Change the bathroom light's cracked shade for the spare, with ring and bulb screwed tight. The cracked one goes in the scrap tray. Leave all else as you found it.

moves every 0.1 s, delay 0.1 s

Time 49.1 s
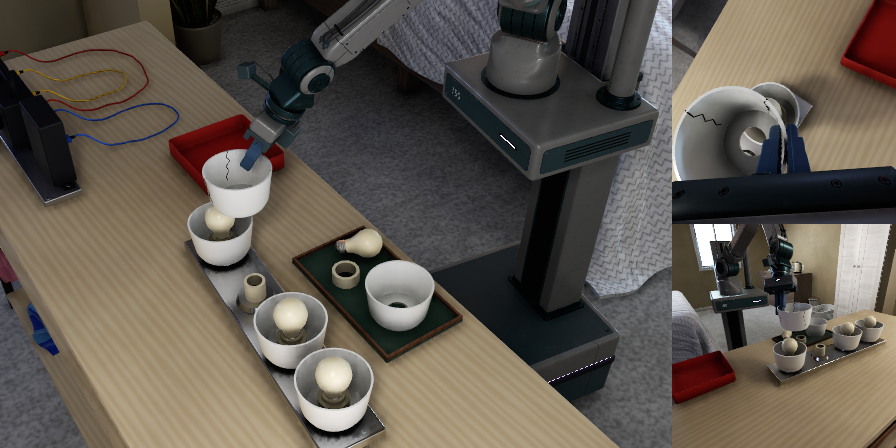C540 R456712557452587507539514591006e555614578

R492503569500520500500e492498507
R492506569500520500500e487501508
R493511568500519500500e483504507
R493514567500519500500e480508507
R493519565500520500500
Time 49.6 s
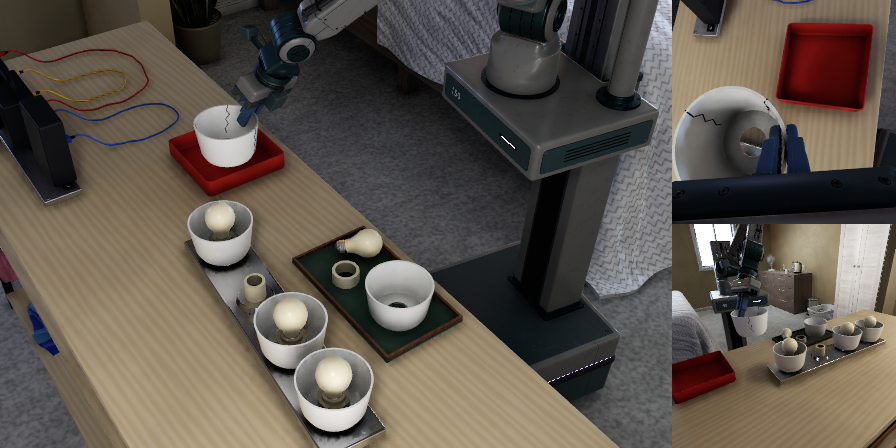C540 R452714593458588523568514572006e550613582

R493523564500520500500
R493529560500521500500
R494533555500520500500
R496536543500516500500
R498535531500511500500
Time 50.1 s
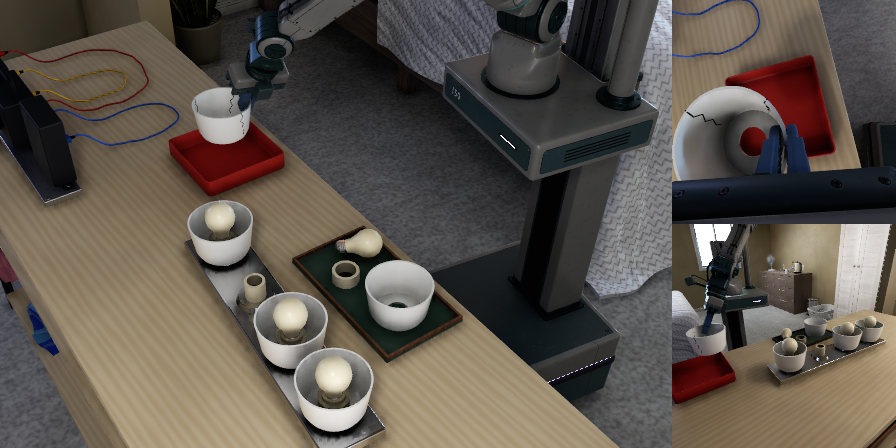C540 R448727624469588536589514543006e535622586

R499528517500506501500e483522499
R499520507500503501500
R500510501
hold
hold
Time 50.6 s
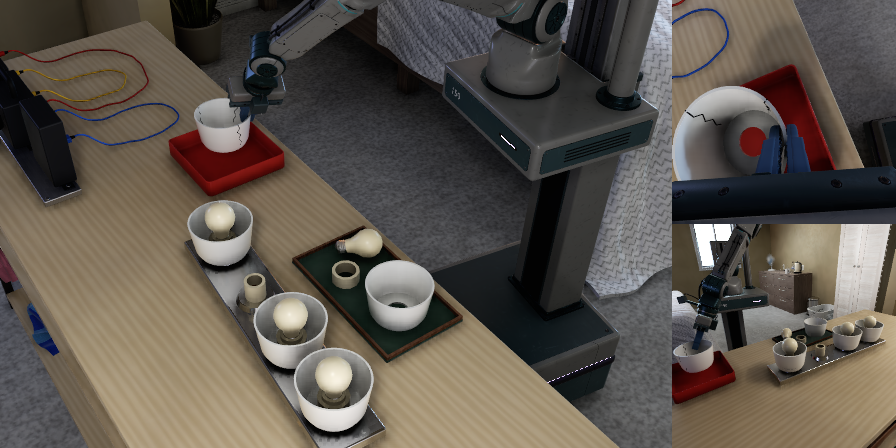C540 R448740633473588540593514533006e527632586

hold
R502500494
R503502487500499500500
R505505479500496500500
R506509477500494500500
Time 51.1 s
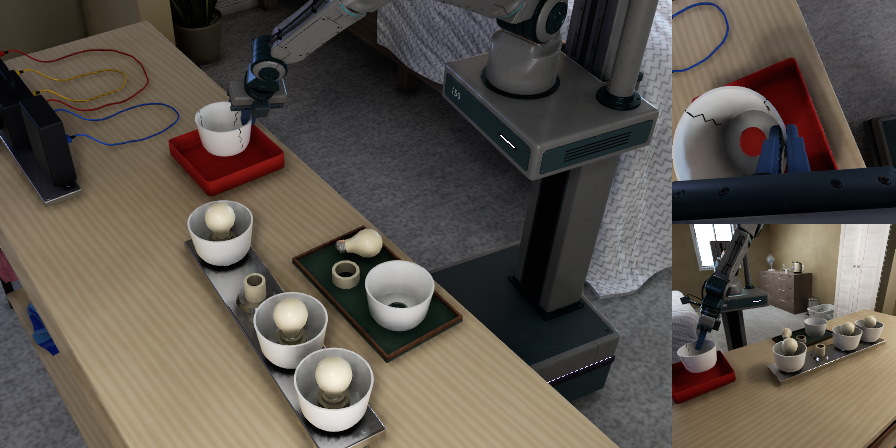C540 R448740630472588540593514534006e528632585

R505516482499495501500
R503521490499497501500
R500522496
R500520499
R500516499500500500500
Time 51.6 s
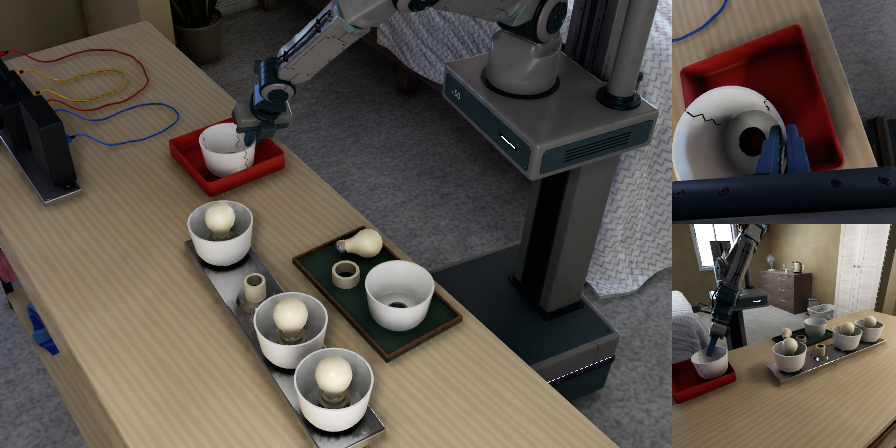C540 R450749623470588537591515540006e528636582

R500511500
R500505500
hold
hold
R500504500
R500504500500500499524
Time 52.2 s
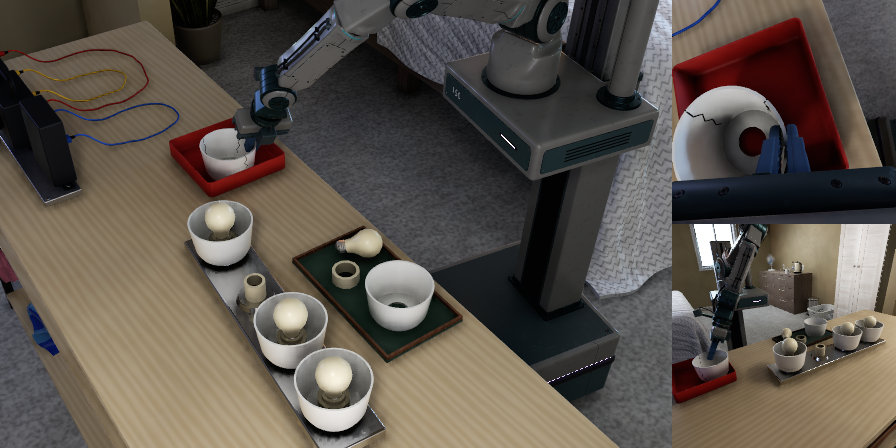C540 R450752623469587538591515540006e527638581

R500503500
hold
hold
hold
hold
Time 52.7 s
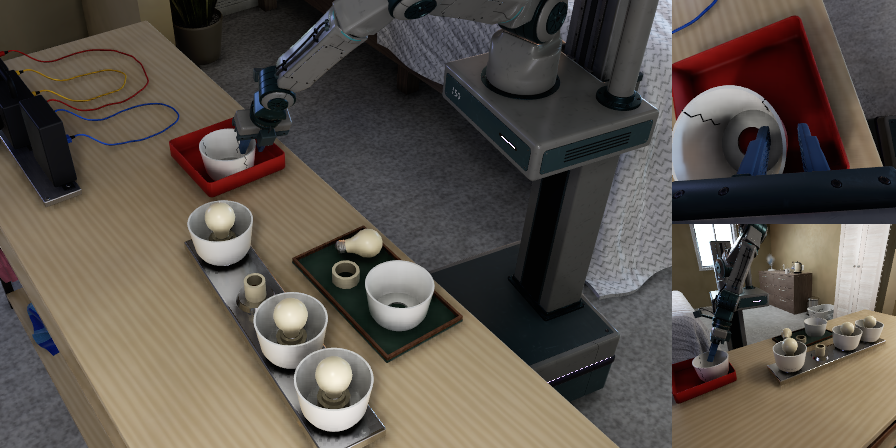C540 R450753623470588538591514540030e527639581

hold
R503493497
R506485493
R511474486498499500500e519478495
R517468479496498499500
R527468467491493497500
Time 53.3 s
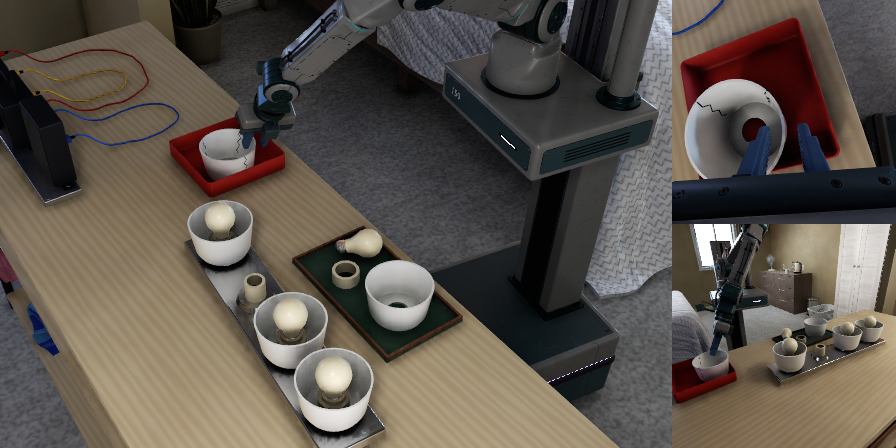C540 R453746619470588536590515540030e531634580

R537472456485489495500
R542478449481486495500
R544483446480484496500
R546488445481484497500
R546490445484484497500
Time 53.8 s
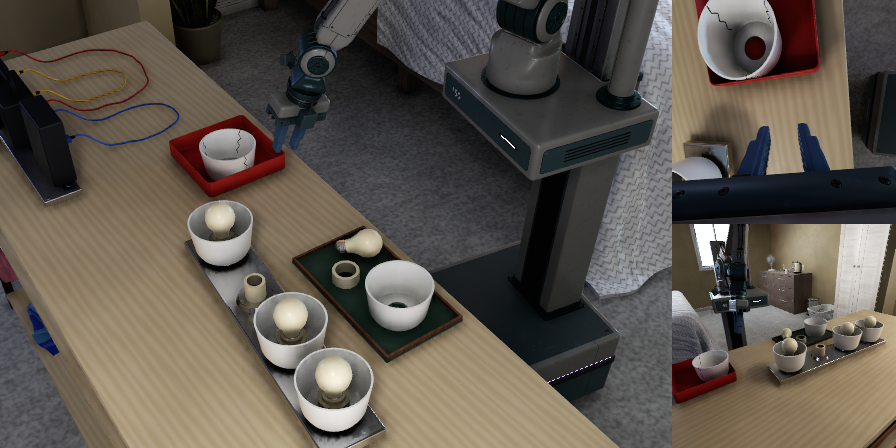C540 R472734596471596504581522554030e542609595

R547493446489485498500
R547496446493486498500e517489500
R548498446496487499500e521494487
R547500448498487499500
R547501449500487500500
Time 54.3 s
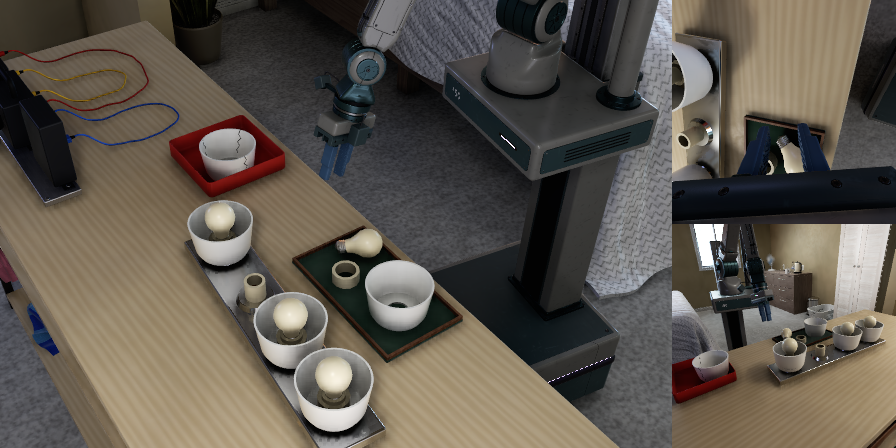C540 R496731568476596483567529569030e550600602

R546502450502488501500
R542503453505489505500
R538504458507490508500e551509457
R535505462509491510500e558514457
R532505464511492511500e563520458
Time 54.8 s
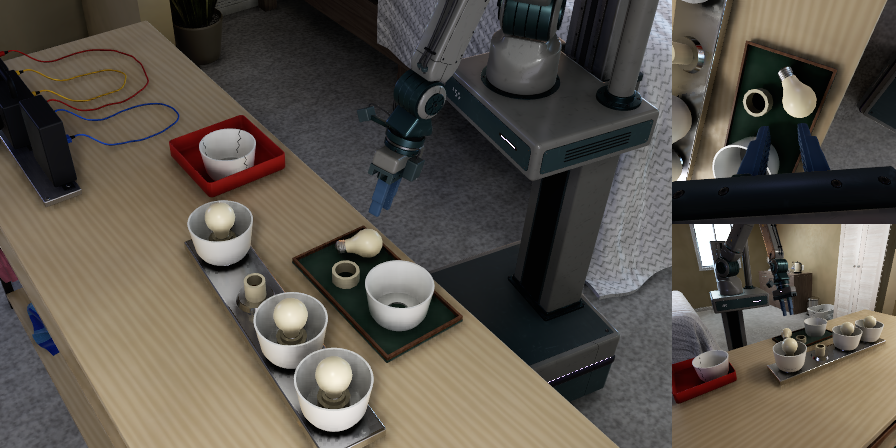C540 R517733545472595486549527583030e569602585

R531505465512493512500e566526461
R530506465513493512500e564530466
R528508467512494511500
R520509474509495509500
R512510483506497506500
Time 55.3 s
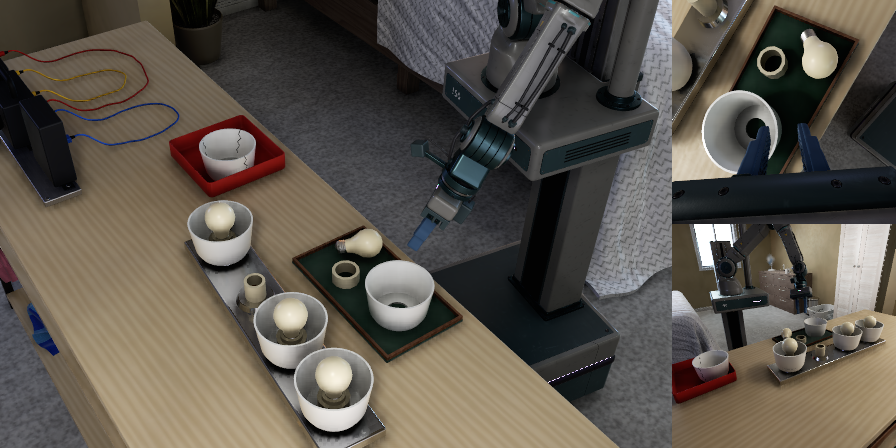C540 R532736527455589501534517592030e600615566

R504507492
hold
hold
hold
R496505500
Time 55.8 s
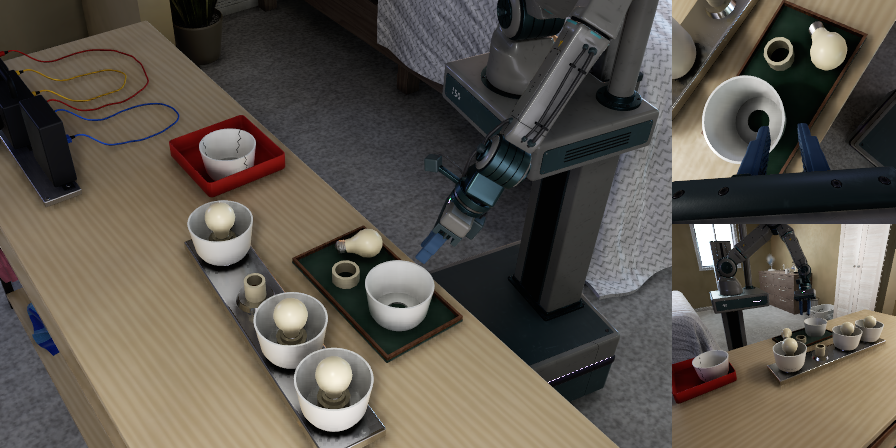C540 R534738524452587503532514594030e606621562

R492510500
R487518501
R486522501
R487523501
R489519501500501500500
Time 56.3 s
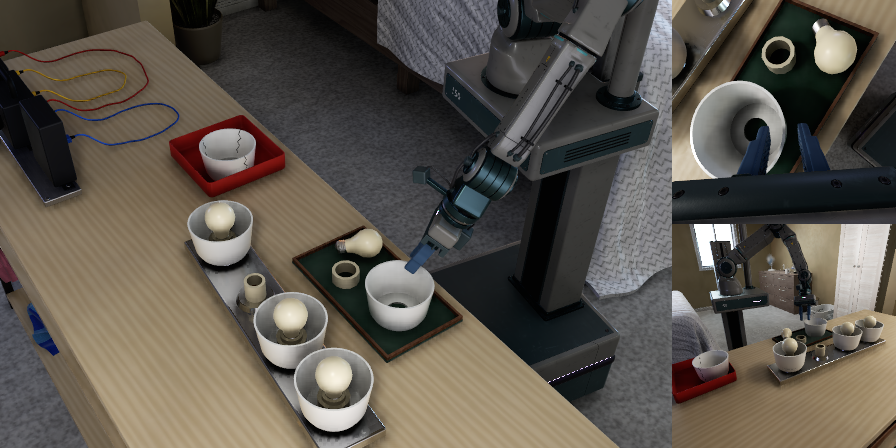C540 R529746525452587503532514594030e602626558

R493514501
R494509501500500500500
R497505500
hold
hold
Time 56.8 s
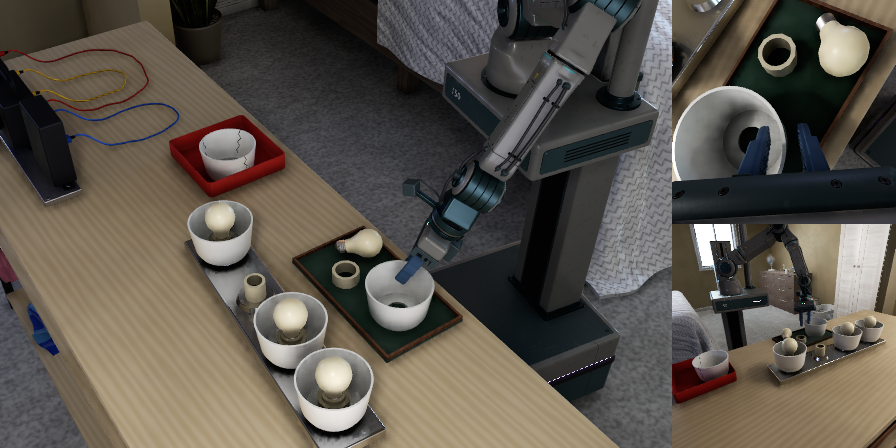C540 R526751525452587504532514594030e599631555

R500499500500500500470
hold
hold
hold
hold
hold
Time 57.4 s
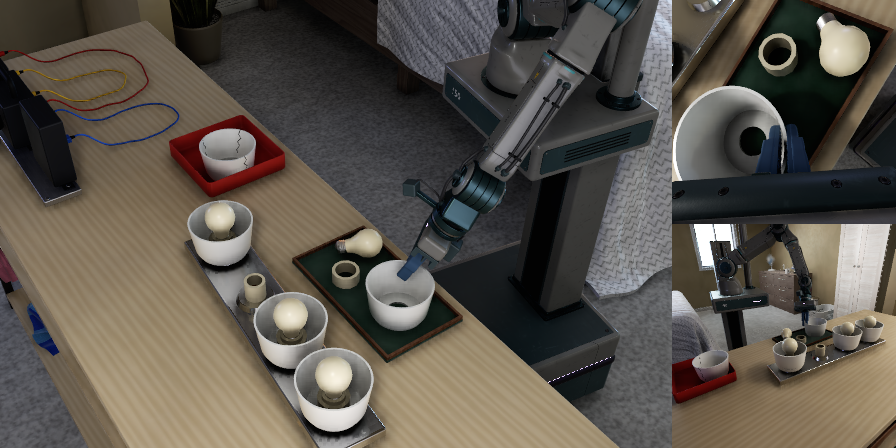C540 R526751525452588504532514594006e599631555

R500493501
R499485501
R495472501
R488463501499498500500
R475458501499496500500
R461459503500494500500e474475518
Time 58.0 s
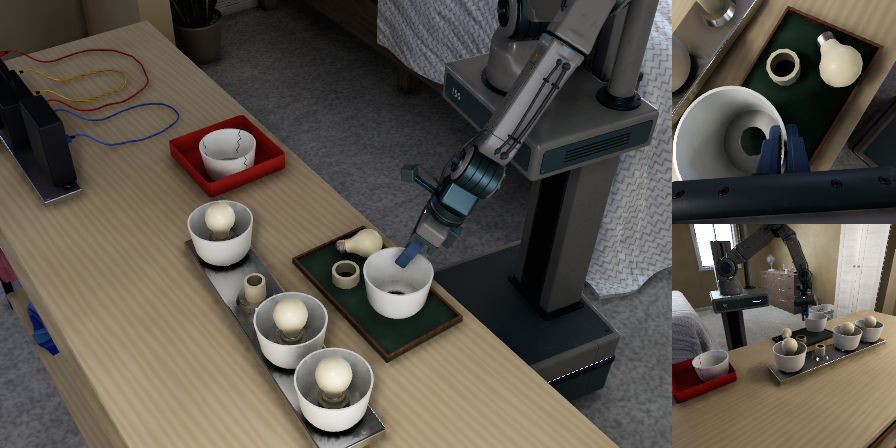C540 R524742525452588503532514594006e597624559

R450464503500494500500
R444470504500493501500
R440478504499493501500
R438483504499493501500
R437489505499494500500
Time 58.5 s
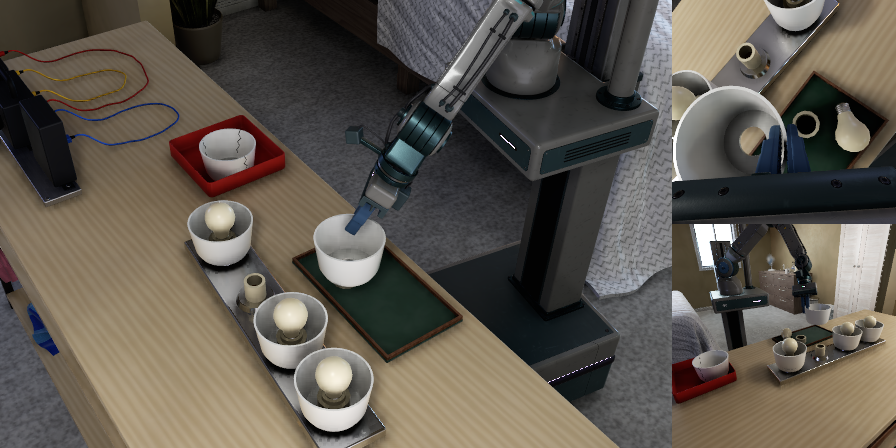C540 R499725527452588498521514597006e579614568

R438493505500493500500
R439500505500493501500
R442506504499493501500
R454514503499495501500
R467519502499496500500
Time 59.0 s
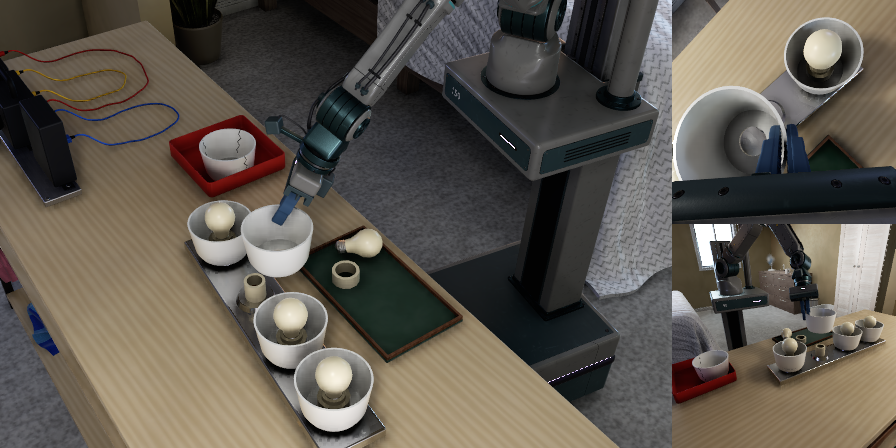C540 R468724529452588493509513599006e553619574

R484520500
R494516500e494512494
R501509500e502506494
Re502502497
hold
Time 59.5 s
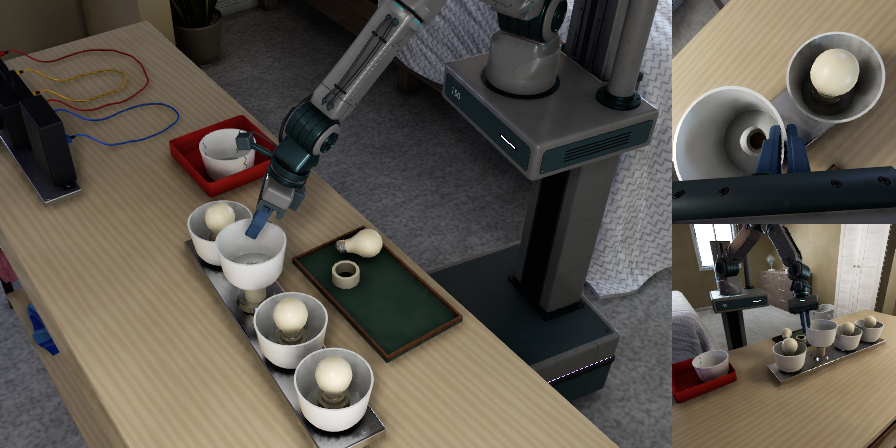C540 R459732530453588490505514599006e545626574

R500499500
R500500500
R500504499
R500508499
R500511499
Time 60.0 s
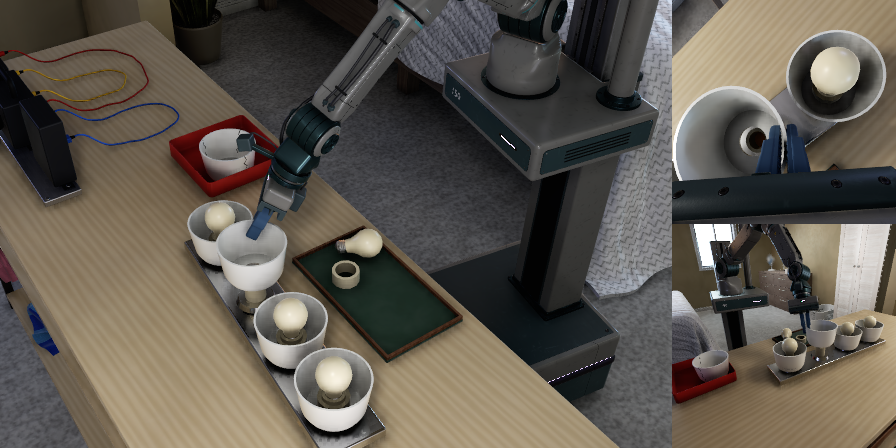C540 R459733530453588490506514599006e545626574

R500510499
R500508500
R500505500
R500503500
hold
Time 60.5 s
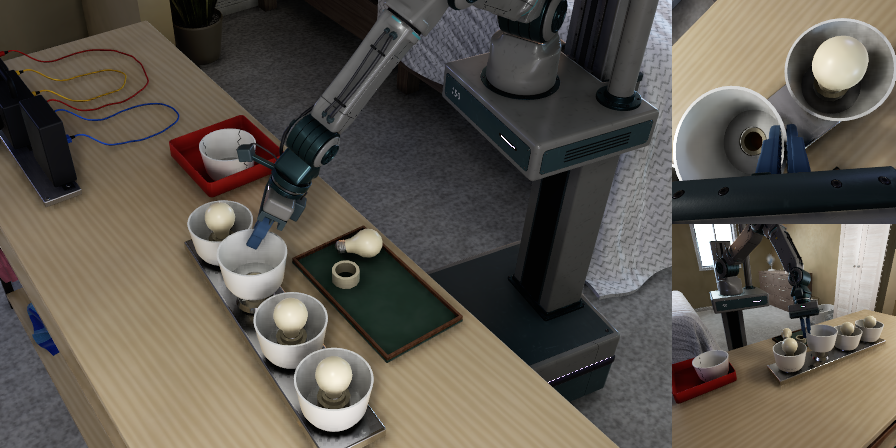C540 R459738529453588490506514599006e544629572

hold
hold
R500505500
R500511500
R500516500
R500516500
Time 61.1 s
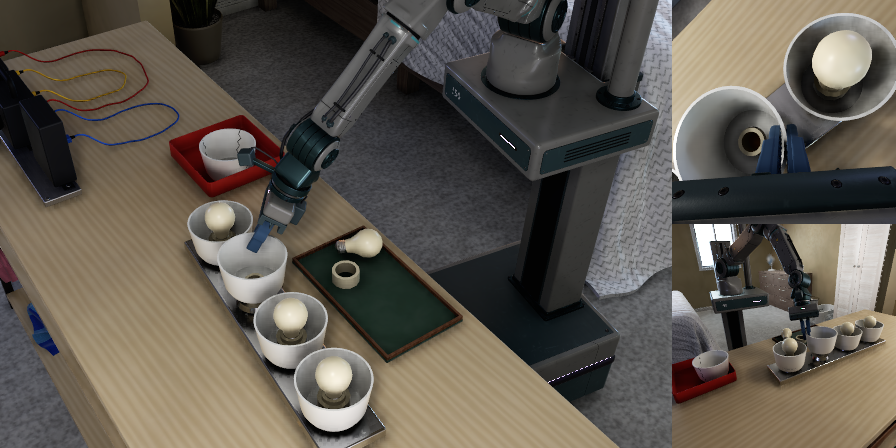C540 R459740529453588490506514599006e543631571

R501513501
R501509501
R500504500
hold
hold
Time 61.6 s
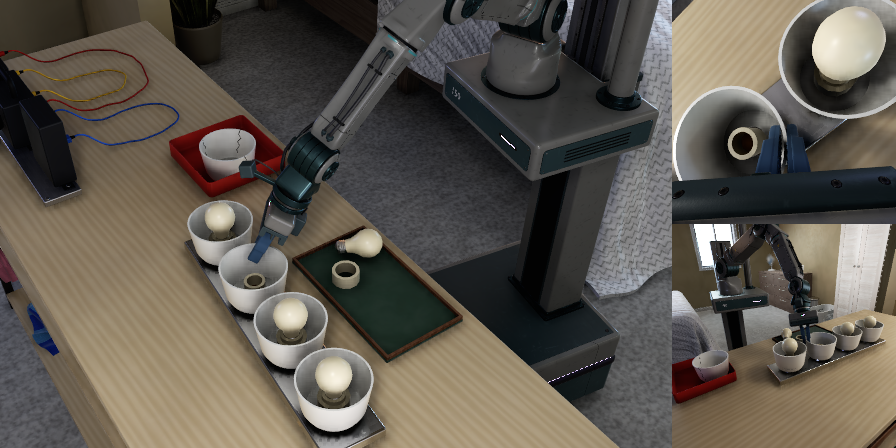C540 R459746529453588490505514599006e542635570

R500501500500500500524
hold
hold
hold
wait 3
R500500501
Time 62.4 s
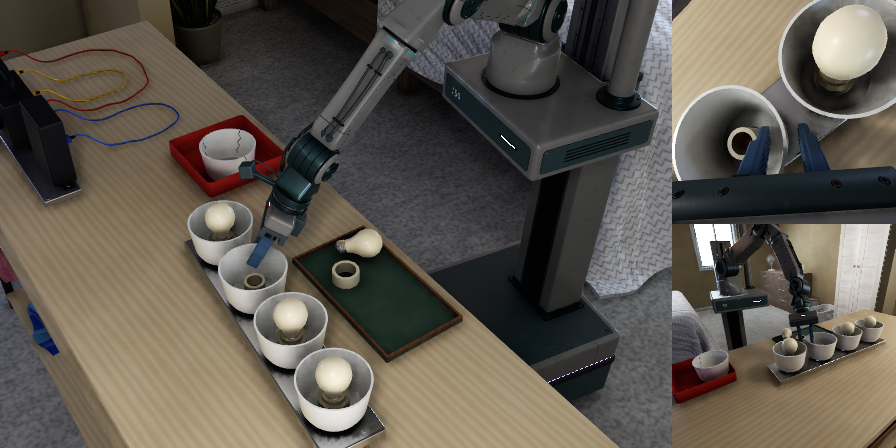C540 R459746529453588490505514599030e542635570

hold
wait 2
R503494501
R508487501
R515478502499499500500
R522475502498496498534
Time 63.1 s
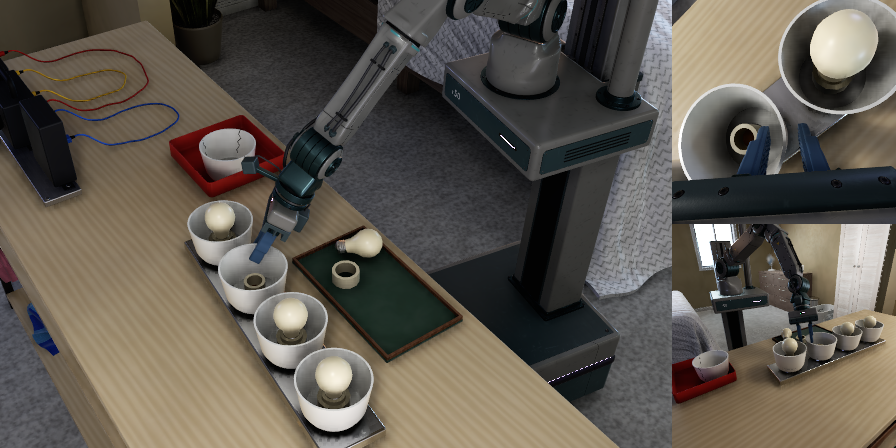C540 R461743529453588490505514599030e543633570

R535479502496489495500
R549489501496483492500
R560501501501479489500
R564511502508479486500
R557520504517480480500e483505510
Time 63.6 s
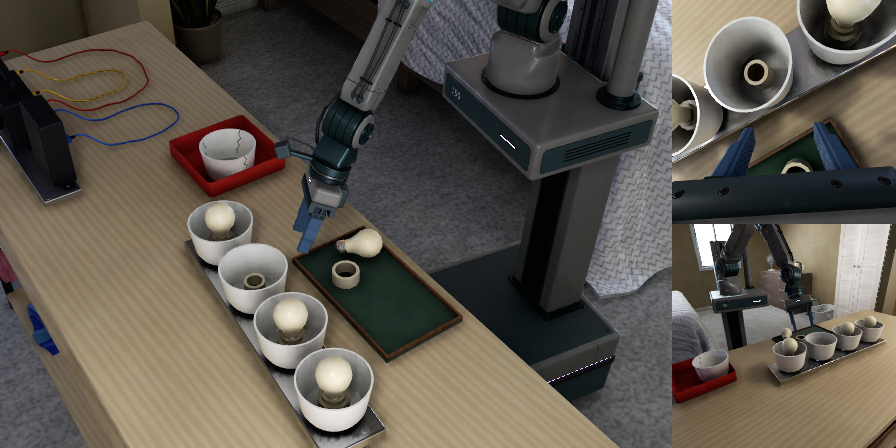C540 R484737530468592478483517597064e544617582

R546525506522483476500e476521499
R529524504518489480500e478526494
R515519503510495488500e485521494
R506510502504498495500e493511497
Re497504499
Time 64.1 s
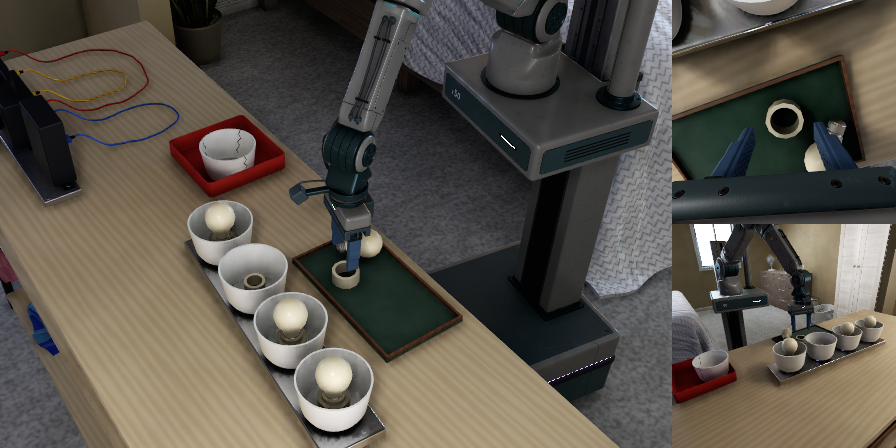C540 R501747532499600500466500594064e536624583

hold
hold
R501508500
R501517500
R501525500
R500526500
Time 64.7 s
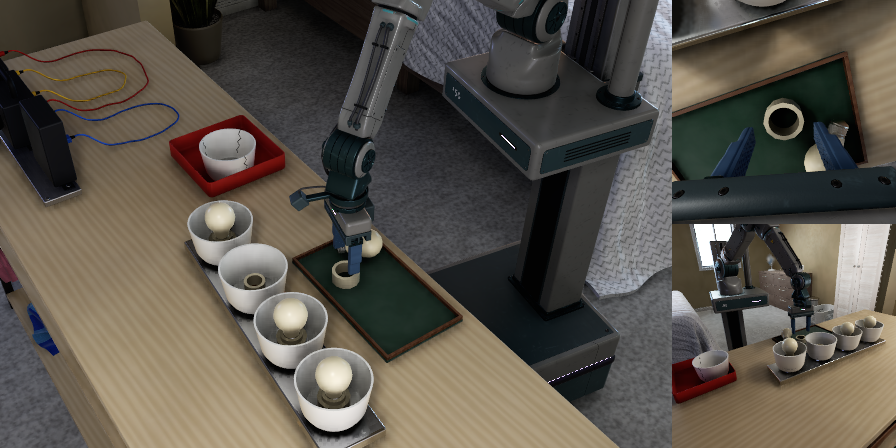C540 R501751532500600500465500594064e535627582

R501522501
R500515500
R500507500
hold
hold
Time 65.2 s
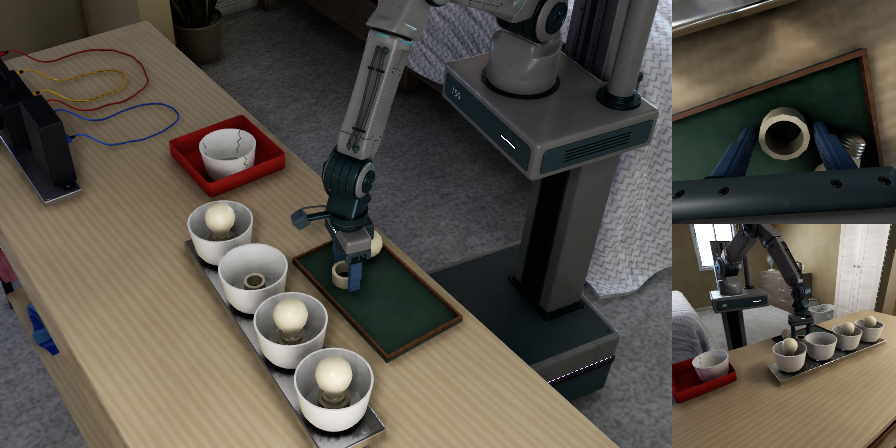C540 R501760532500600500465500594064e532633579

R500500500500500500482
hold
hold
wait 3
R500492500
R499483500499500500500
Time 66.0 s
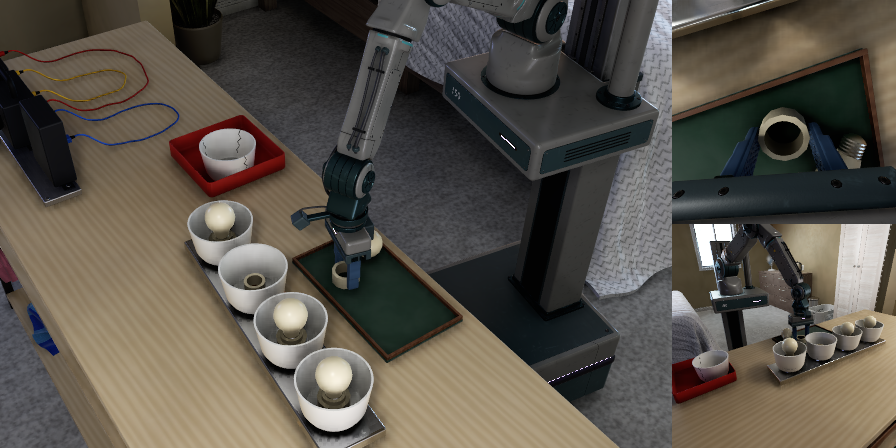C540 R501760532499600500465500594051e532633579

R494469498495499504500
R488459495490497509500
R476450487484495516500
R464448482481493520500
R453453479486492517500e506482514
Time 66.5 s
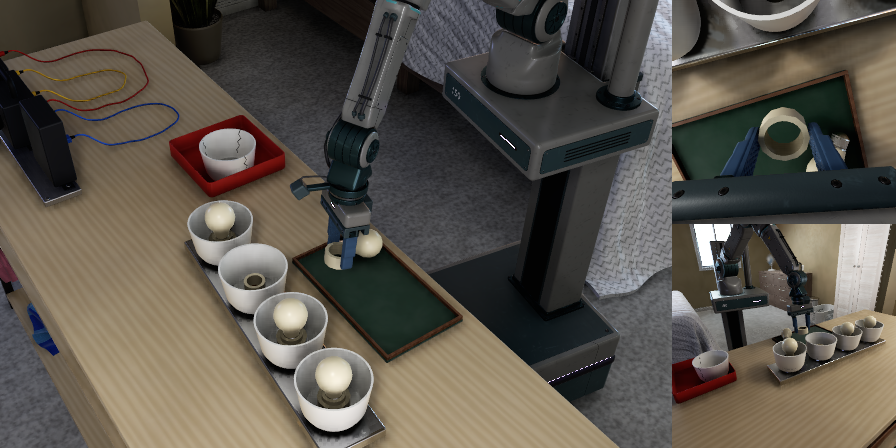C540 R496744530488598487461507592051e537620586

R447463479495491511500
R447477479504492502500
R451488482510493495500
R460497486513494490500
R473505491512495489500
